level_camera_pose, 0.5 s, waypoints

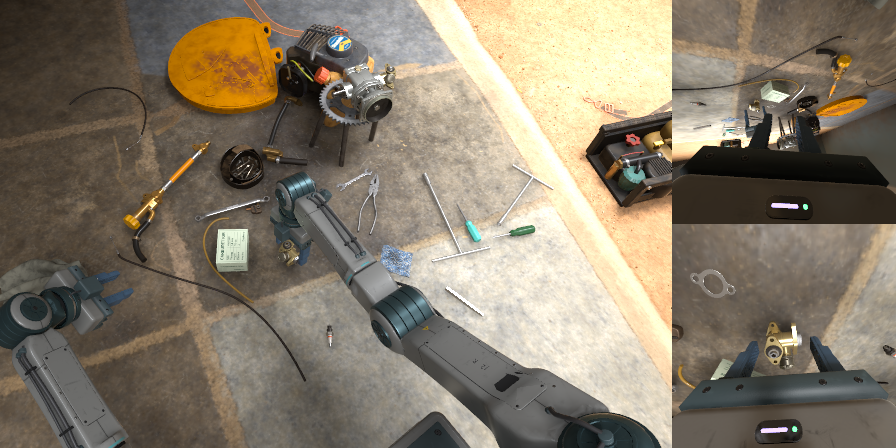R -43 1120 623, -5 99 -13, 69 -6 -73, 74. L -362 938 432, 38 68 62, -67 -26 70, 33. Camera 1167, 5 85 53, 100 -6 0
R489780406495599487569494427074 L409734358538568562433474570033

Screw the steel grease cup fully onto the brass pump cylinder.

R490763408
